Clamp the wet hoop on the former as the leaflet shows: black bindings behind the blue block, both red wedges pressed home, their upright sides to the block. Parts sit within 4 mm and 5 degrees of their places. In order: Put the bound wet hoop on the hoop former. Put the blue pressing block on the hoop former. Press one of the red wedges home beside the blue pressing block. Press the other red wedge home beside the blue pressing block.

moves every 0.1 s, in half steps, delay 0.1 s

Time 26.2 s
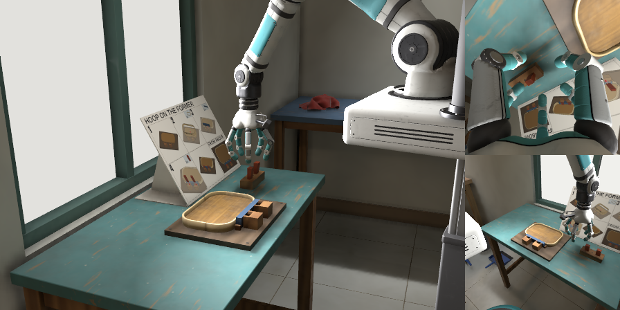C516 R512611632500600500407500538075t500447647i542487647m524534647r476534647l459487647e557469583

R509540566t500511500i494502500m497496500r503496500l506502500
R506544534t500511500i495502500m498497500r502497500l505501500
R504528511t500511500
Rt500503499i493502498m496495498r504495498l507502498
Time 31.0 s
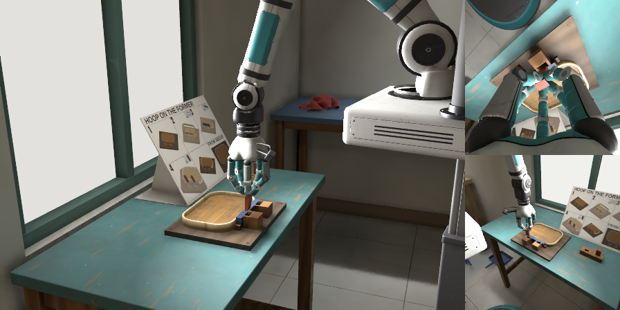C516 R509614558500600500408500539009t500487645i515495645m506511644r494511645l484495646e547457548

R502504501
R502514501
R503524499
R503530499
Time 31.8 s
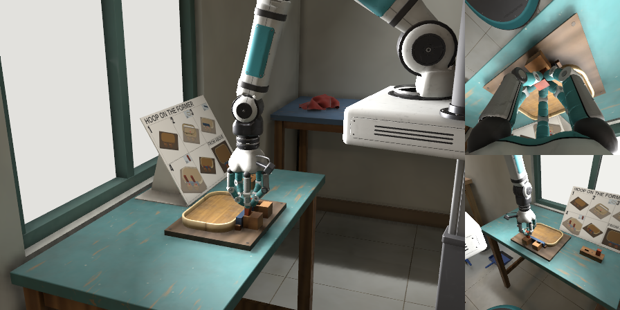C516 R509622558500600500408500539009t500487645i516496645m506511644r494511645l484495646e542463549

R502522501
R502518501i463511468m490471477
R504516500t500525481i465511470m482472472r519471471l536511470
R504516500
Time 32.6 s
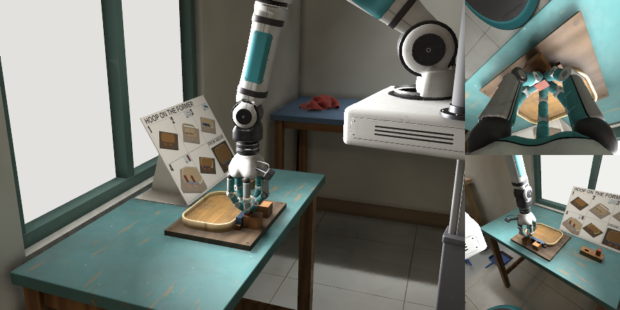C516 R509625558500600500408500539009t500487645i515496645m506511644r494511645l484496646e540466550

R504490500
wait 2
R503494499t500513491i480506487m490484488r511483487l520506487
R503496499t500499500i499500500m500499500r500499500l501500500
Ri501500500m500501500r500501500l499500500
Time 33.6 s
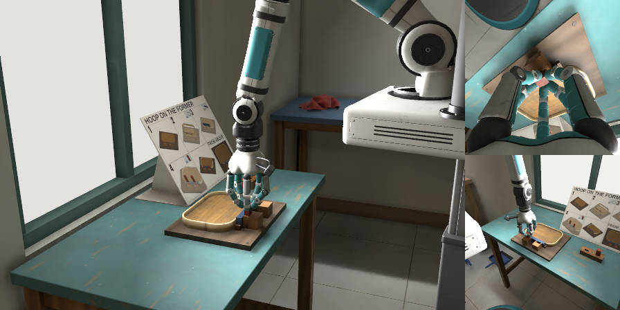C516 R509621558500600500408500539015t500485645i518496646m507514645r493514646l482495646e541464549

R509440566t500490501i508496501m506507501r494507501l492497501
R510456588t500487502i511495501m509510502r491510501l489496501
R511474600t500487501i512495501m510511502r491511501l488496501
R512486603503498499500t500491501i508497501r493508501l493497500
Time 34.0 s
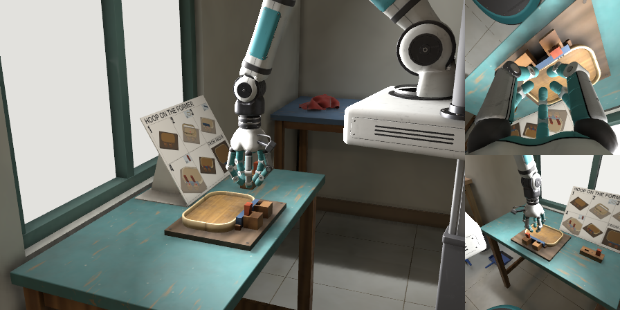C516 R510611573500600500408500539034t500474646i526492646m514521646r486520646l474492646e550456554

R514492603
R514496603
R513498605500500500500
R513498605
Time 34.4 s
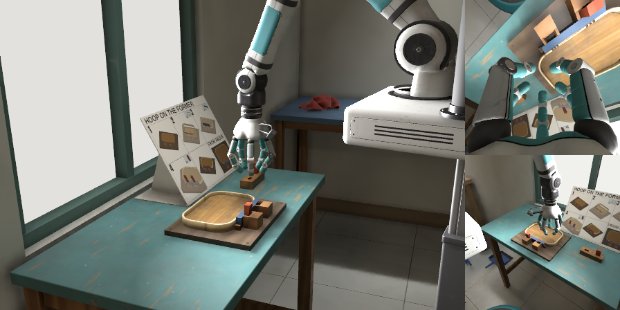C516 R512609595500600500407500538049t500467647i532490647m519527646r481526647l469490646e554458565

R513498605502498501500
R513498605502498501500
R512498603
R512500603
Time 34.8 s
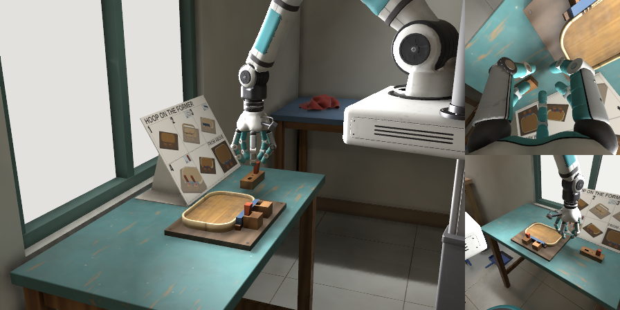C516 R515609618500600500407500537049t500467647i532490647m519527646r481527647l469490646e557462576

R514500603
R514504603502498501500
R512508603
R511520600
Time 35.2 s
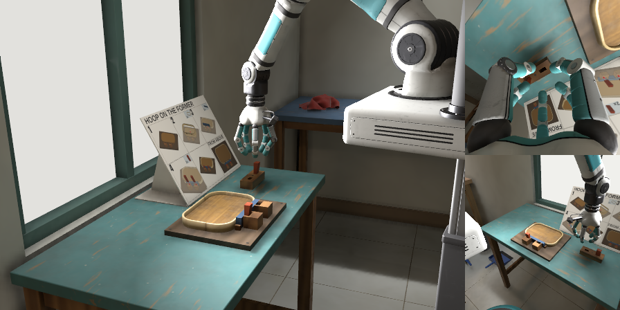C516 R517610640499600500407500536049t500467647i532490647m519527646r481527647l469490646e560470587

R511530591
R508540563
R506542534
R502526510
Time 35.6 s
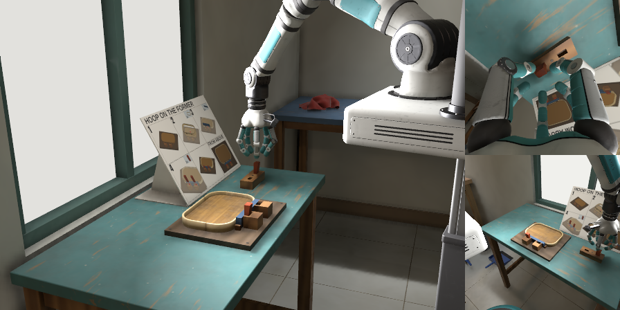C516 R519618657500600500407500536049t500467647i532490647m519527646r481527647l469490646e561482596

R502508501
hold
hold
hold
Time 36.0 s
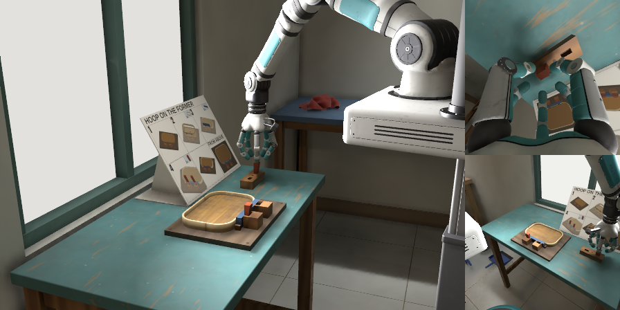C516 R519620658499600500407499536049t500467647i532490647m519527646r481527647l469490646e561485598

hold
R499496497
hold
R501498498
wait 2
R502514496499502497500t500502500i498500500m499499500r501498500l501500500
R502530496t500506500i495501500m497496500r503496500l504501500
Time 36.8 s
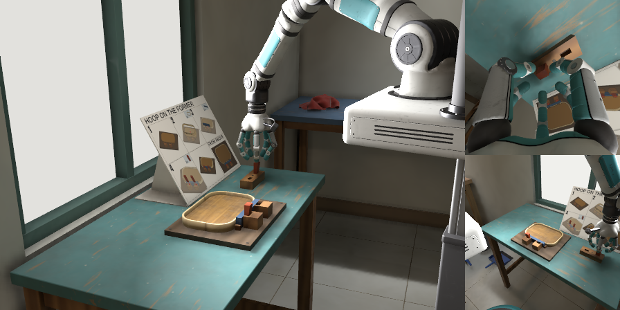C516 R519620657499600500407499536049t500467647i532490647m519527646r481527647l469490646e560485598

R502534496500502500500r503496500
R503524499t500506500i495502500m497496500r503496500l504501500
R503514499t500506500i495502500m497496500r503496500l504501500
Rt500506500i495502500m497496500r503496500l504502500
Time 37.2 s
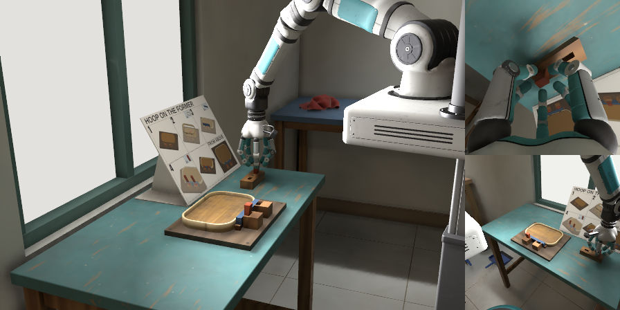C516 R519626657500600500407500538039t500473647i527491647m516523647r484523647l473491646e559490599

R501500498t500506500i495502500m497496500r503495500l504502500
Rt500506500i495502500m497496500r503495500l504502500
Rt500506500i495502500m497496500r503495500l505501500
Rt500506500i494502500m497496500r503495500l505501500
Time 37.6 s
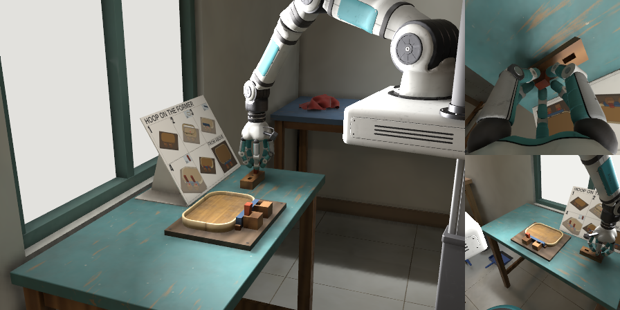C516 R519627657500600500407500538027t500481647i522493647m513519647r487518647l477493647e559490599

Rt500506500i494502500m497496500r504495500l505501500
Rt500506500i494502500m497495500r504495500l505502500
Rt500501499i499500499m497495500r501499499l503501500
Rt500507495i490503494m495493495r506491494l508503495
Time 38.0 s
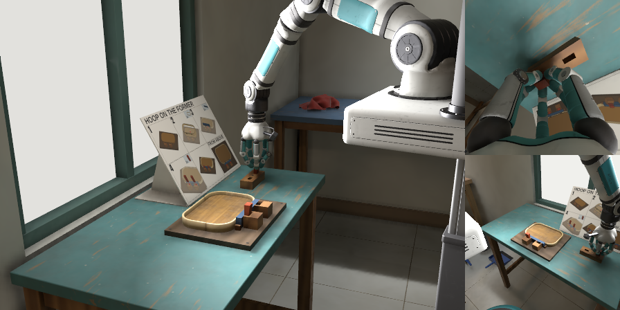C516 R519627657500600500407500538016t500486648i517495648m510515647r490514648l481494647e559490599

R503496499t500518488i475508483m486481484r514479483l523507485
R503478499t500528481i464511471m480472472r521470472l534511473
R501456498t500523485i469509477m486476480r516474478l529508479
R500430491t500521486i472508480m490479484r513476481l526507481
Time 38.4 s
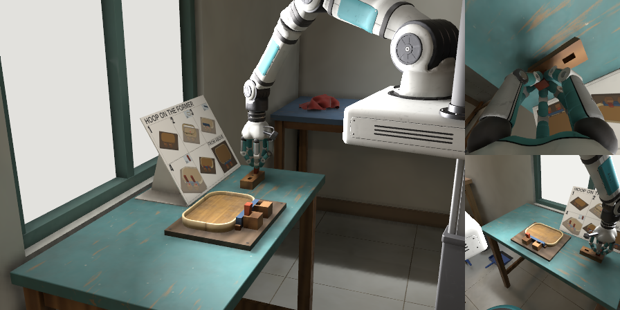C516 R519626657500600500407500538010t500488646i515496646m506513645r493512646l483495646e559489599

R501418478i472507480
R500422452t500522485i470508478m490477483r513475480l528507480
R500436425
R499454407t500525482i467509474m488474479r515472476l531508476
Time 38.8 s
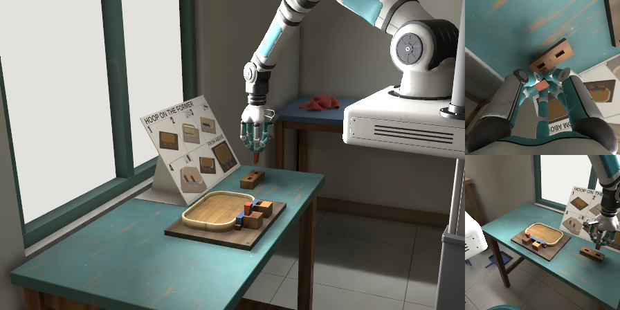C516 R519610652500600500407500538010t500488646i515496646m506512645r494512646l484495646e562476593

R499470398t500527480i464509470m486471476r517469473l534509473
R498484395t500526481i465509471m487472477r516470474l533508474
R499492394t500527480i464509470m487472476r516469473l534509473
R501496394498502499500t500528479i463510468m486471475r516468472l535509471
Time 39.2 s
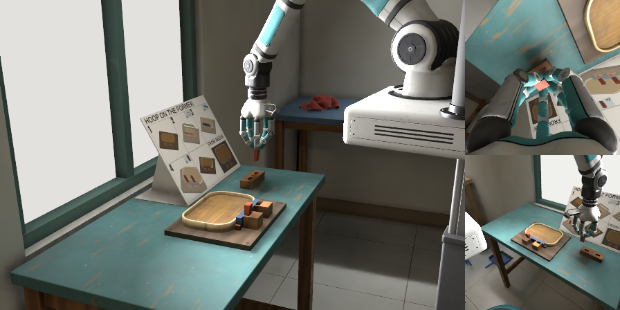C516 R518603631500600501407500538010t500488646i515496646m506512645r494512645l484495645e562463581

R501498394t500524484i468508476m491475482r512473479l530507478
R501500394t500521487i471507480m493478486r510476483l527506482
R499500394t500522486m494478486r509476483
R499502394t500524484i469508477m493477484r510474481l528507480
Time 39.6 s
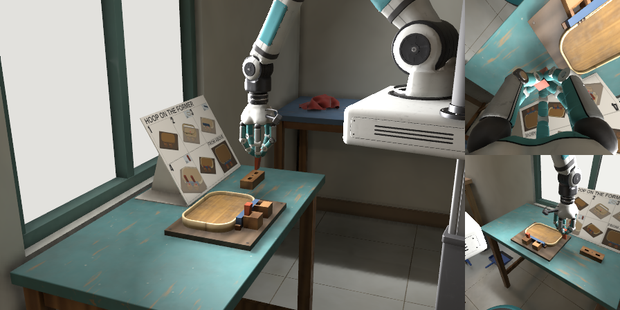C516 R518603609501600501408500539010t500488647i515496646m506512645r494512646l484495646e561456571

R500508396t500523484i470508478m493478485r509475482
R501520399t500525482i467508475m492475483r511473480l530508478
R501530408t500524483i469508477m493477484r510475482l529507479
R503540433t500523484i470508478m494478485r509476483l528507480
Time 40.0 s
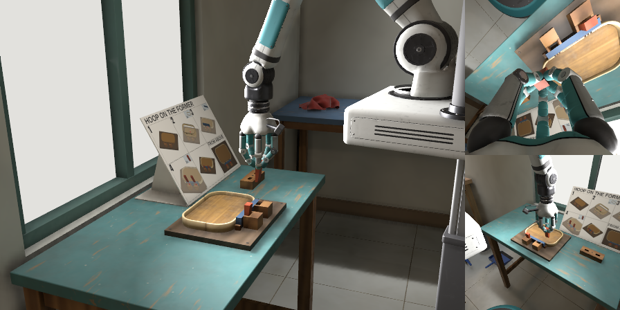C516 R517606586501600501408500538010t500488647i515496646m506512645r493511646l484495646e558453561

R502542463t500526482i467508475m493475483r510473480l530508477
R502526486t500528479i464509470m491473479r512471476l533509473
Rt500524484i470508478m496478486r507476484l528507480
Rt500523484m496478487
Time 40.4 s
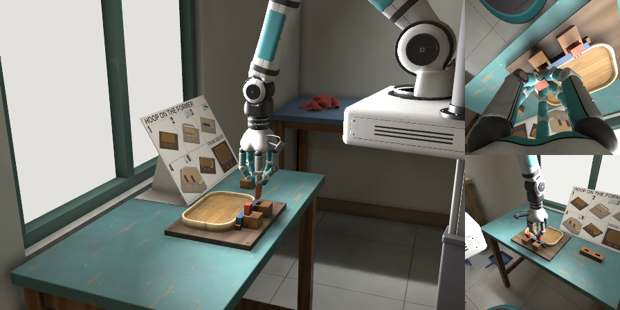C516 R517613576501600500408501539010t500488647i515496646m506512645r493511645l484495646e552457559

R504498502
Rt500524483m497478487
hold
Rr506476485
R503500504
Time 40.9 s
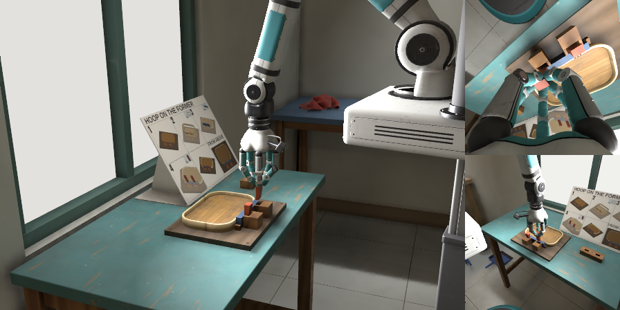C516 R517613576501600500408501538010t500488647i515496646m507512645r493512646l484495646e552457559

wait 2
Ri469507477m498478487r505476485
hold
R503504499
R503514499502502501500t500525482m499478488r504476485
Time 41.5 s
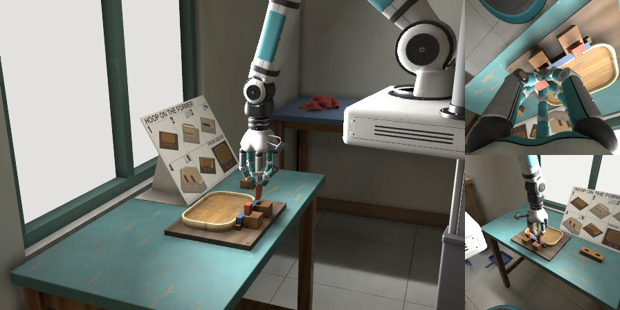C516 R517614577501600500408501538010t500488647i515496646m507512645r493512646l484495646e552457559

R500522500
R500528500
R502530501
R502536501499500502500t500523485i471509478m486478481r516476479l528509480
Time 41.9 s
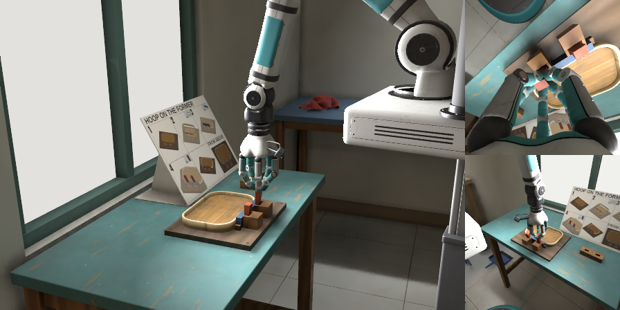C516 R517617577500600501408500539010t500488647i515495646m506512645r493511645l483495646e549460560

R500546500t500525483i468511475m484476478r518474476l531510477
R499546502t500529479i465510471m483475476r519473474l534509473
R496540503t500532476i464508470r518476475l536507471
R499536502r517478477l536506472
